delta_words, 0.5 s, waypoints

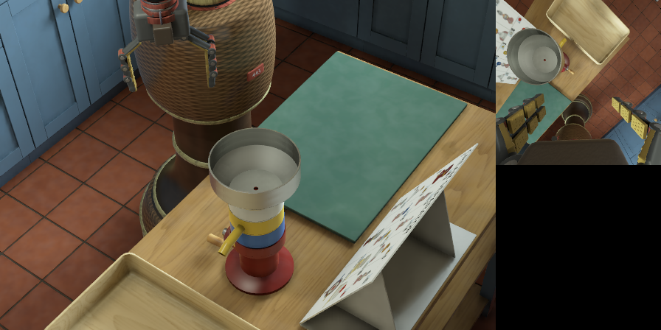R -182 987 1187, 1 100 1, -99 1 -12, 132. Camera 1444, -3 71 70, 100 4 0

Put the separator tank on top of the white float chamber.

done
